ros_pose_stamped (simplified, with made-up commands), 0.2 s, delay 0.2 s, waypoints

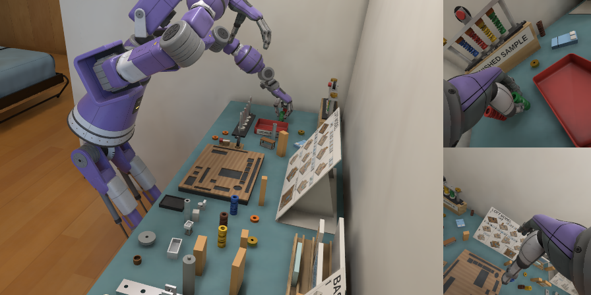R 462 -26 1304, 0 0 -100, 100 0 0, 96, tips 15 -12 123, 21 106 124, 4 106 125, -13 107 122. L 558 529 848, 0 0 -100, -100 0 0, 15, tips 16 -33 123, 23 -63 125, 6 -64 124, -10 -40 63. Base. Camera 688 -1196 1552, -21 86 -47, 96 27 6
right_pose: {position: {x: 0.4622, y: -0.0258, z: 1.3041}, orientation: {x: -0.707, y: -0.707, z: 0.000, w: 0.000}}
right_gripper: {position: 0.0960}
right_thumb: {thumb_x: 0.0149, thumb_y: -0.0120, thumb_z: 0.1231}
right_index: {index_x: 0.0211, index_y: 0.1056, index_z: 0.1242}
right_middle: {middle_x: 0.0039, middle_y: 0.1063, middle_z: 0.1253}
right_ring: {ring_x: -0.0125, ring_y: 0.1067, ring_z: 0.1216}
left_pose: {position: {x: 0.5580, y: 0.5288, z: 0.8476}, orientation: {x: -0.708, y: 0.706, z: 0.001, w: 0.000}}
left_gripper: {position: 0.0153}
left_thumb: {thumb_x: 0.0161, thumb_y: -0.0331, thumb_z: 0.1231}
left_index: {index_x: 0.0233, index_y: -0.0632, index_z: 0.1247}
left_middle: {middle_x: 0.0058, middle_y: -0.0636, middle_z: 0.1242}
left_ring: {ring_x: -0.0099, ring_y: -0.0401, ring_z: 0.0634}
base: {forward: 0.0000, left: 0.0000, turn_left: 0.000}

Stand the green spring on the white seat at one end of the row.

right_pose: {position: {x: 0.4619, y: -0.0259, z: 1.3040}, orientation: {x: -0.707, y: -0.707, z: 0.000, w: 0.000}}
left_pose: {position: {x: 0.5559, y: 0.5271, z: 0.8616}, orientation: {x: -0.708, y: 0.707, z: 0.000, w: 0.000}}
left_gripper: {position: 0.0003}
left_thumb: {thumb_x: 0.0179, thumb_y: -0.0578, thumb_z: 0.1131}
left_index: {index_x: 0.0216, index_y: -0.0492, index_z: 0.1207}
left_middle: {middle_x: 0.0057, middle_y: -0.0496, middle_z: 0.1183}
left_ring: {ring_x: -0.0099, ring_y: -0.0401, ring_z: 0.0598}
base: {forward: -0.0004, left: -0.0002, turn_left: 0.000}
